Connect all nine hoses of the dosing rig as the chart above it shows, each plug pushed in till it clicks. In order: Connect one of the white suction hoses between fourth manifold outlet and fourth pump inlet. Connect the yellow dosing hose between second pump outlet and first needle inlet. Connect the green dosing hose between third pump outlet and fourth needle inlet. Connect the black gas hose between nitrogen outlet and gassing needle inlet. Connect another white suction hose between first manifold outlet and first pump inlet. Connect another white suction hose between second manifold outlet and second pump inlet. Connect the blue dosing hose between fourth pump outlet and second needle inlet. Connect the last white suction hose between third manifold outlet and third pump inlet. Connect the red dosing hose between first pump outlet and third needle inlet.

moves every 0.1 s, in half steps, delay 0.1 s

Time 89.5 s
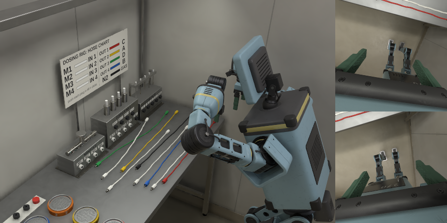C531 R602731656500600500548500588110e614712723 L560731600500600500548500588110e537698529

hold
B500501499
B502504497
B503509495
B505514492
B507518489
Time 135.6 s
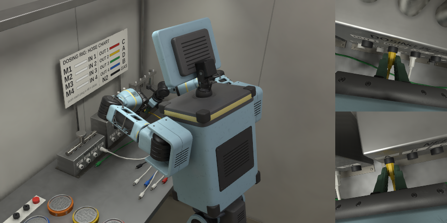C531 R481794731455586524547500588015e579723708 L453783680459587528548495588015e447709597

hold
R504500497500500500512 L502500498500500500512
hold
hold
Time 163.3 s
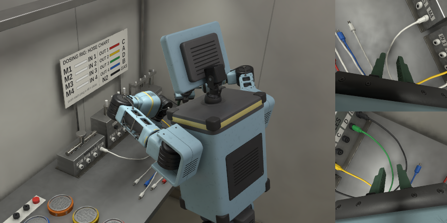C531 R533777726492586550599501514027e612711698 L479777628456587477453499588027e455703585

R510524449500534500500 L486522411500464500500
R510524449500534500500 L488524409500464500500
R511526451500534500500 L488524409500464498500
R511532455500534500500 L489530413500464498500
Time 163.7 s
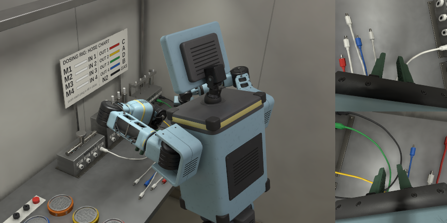C531 R535782716504586550600500492027e607713698 L477782611462587467434499575027e448705578

R516544460498534500500 L494544420498464500500
R522552469498532500500 L498556431498466500500e478530464
R524554487500524500500 L502558451500474500500
R520548498500516500500 L505550473500482500500
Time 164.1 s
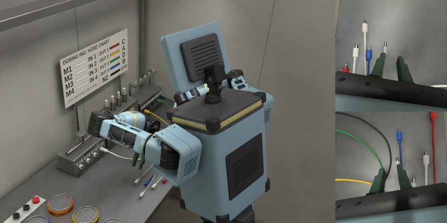C531 R540792707517587547594500465027e601719698 L475792592474587457415500552027e440713566

R515532501 L505532487
R504508501500502500500
hold
R500500500
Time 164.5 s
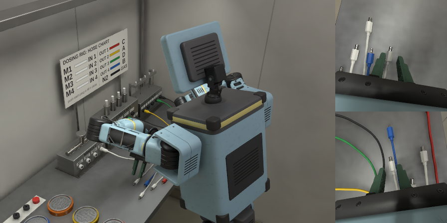C531 R542797708520587546592500460027e601721698 L476798589476587456412500547027e440715565

hold
hold
R498500500
R496500501 L498500500
hold
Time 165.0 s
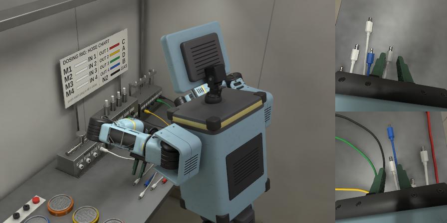C531 R542797708520587546592500460027e601722698 L476798589476587456412500547027e440715566

hold
hold
R508518509e502500502 L502520498
R513536516500498500500 L501540494
R511538514 L500542492
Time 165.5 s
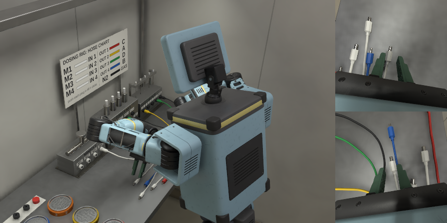C531 R543800709520587546592500460027e601722698 L476801589476587456412500547027e440719566

R504526507 L499530496
R500516502 L502518498
R500506500
hold
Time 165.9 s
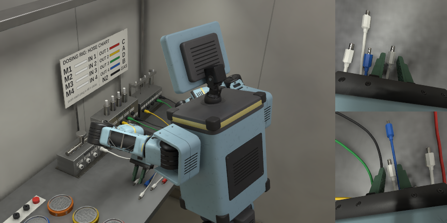C531 R544805710520587546592500461027e601724698 L476806588476587456412500548027e440721566

R500500500500500500473 L500500500500500500473
hold
hold
R500502500
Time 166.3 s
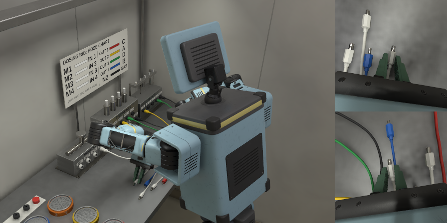C531 R544805710520587546592500461016e601724697 L476807588476587456412500548016e441721566

R500498498 L500496500
R497476495 L503474504
R495456493 L504456507
R497464495 L503466505
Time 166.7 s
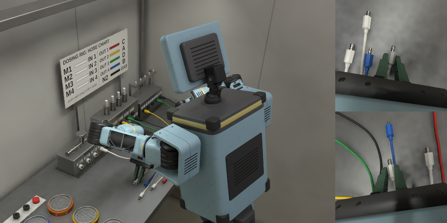C531 R543803710520587546592500461015e602724698 L477804588476587456412500547015e440720566

L502488502
hold
hold
hold
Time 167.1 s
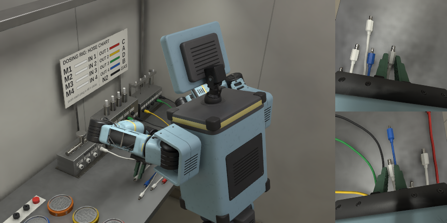C531 R543799709520587546592500461015e602722698 L477800589476587456412500547015e440717566

L500500500
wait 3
R498490498500492500500 L500490502500508500500
R497482496500482500500 L501480504500518500500
R496474493500474500500e518478500 L503470505500528500500
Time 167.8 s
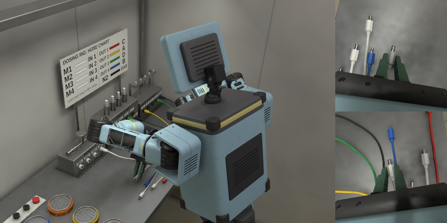C531 R543798709519586547593500463015e603721698 L477799589475587456413500549015e440717566

R498472490500468500500e523476502 L505468507500534500500
R494472491500466500500 L506468509500538500500e509468516
R496478489498466498500 L506476509500538500500
R491476487500466500500 L505476513500536500500
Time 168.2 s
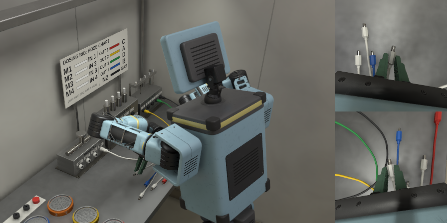C531 R542792707506586550599500488015e609716698 L478792591464587465430500572015e442709569

R491480485500466500500 L506482511500536500500
R486478480500466500500 L504482509500538500500
R482472473500466500500 L499482504500538500500
R476468464500466498500 L493482497500536500500
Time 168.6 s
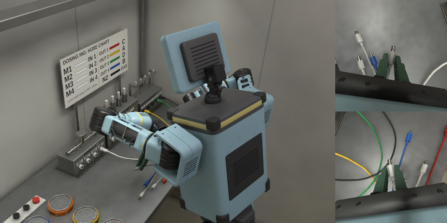C531 R540787704494586550599500511015e613715698 L479788593457587475450500587015e443707571

R471464459500466498500 L488482492500536500500
R464460450498468500500e484476501 L484486491500532500500
R454456446498468500500 L480488490500530500500
R442462444498470500500 L464490493500532500500
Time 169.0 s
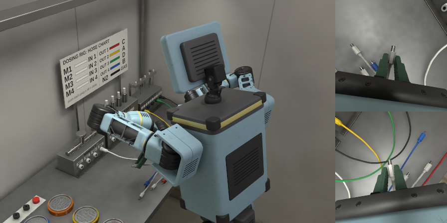C531 R534779695482587547593500536015e612711698 L477784592452587488475500597015e442702568

R428472445498472502500 L446492495500534500500e476470440
R413486450497476505500 L431498500500528500500
R403496454495480507500e417496494 L425504505500522500500
R400504457495482507500e414498491 L432506507500518500500e478498433
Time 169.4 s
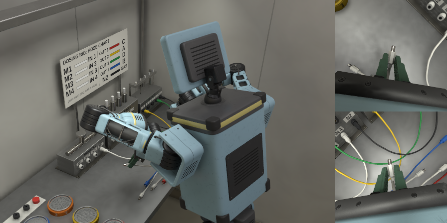C531 R519773683471587541584502555015e599708698 L466783591450587499498500600015e437697555

R398506459495484507500e414504487 L438504508500516500500e478516433
R400508461495484505500e417512482 L444506507500512500500e481528436
R398504459495484507500e420512477 L444504507500512500500e485530438
R398506459495484507500e424512475 L442504507500512500500e489518445
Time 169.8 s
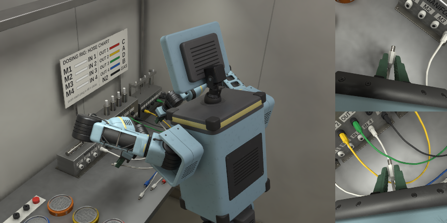C531 R494774673462587532575508566015e576709694 L450784593451587506511500599015e432701538

R400510461495484507500e425516470 L442508506500512500500e492510451
R400508461495484507500e428516467 L436506509500516502500e495518446
R401510463495484507500e431518463 L429510510500518500500e497520444
R404530466495482507500e438532464 L421522512500522500500
